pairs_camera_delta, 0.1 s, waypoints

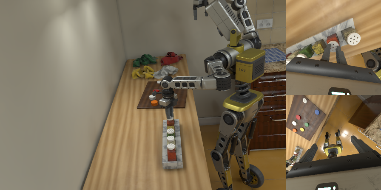R 420 -566 2016, 12 89 45, 76 -38 54, 110. L 155 118 1607, 11 89 44, 65 -41 65, 19. Base. Camera 974, -13 -88 -45

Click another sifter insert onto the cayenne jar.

R: position x=-3 y=+1 z=-2 rotation rx=+0.1 ry=+0.1 rz=-0.1 | L: position x=+3 y=+17 z=+9 rotation rx=+0.6 ry=+0.5 rz=-0.2 | base forward=+0 left=+0 turn_left=+0.0
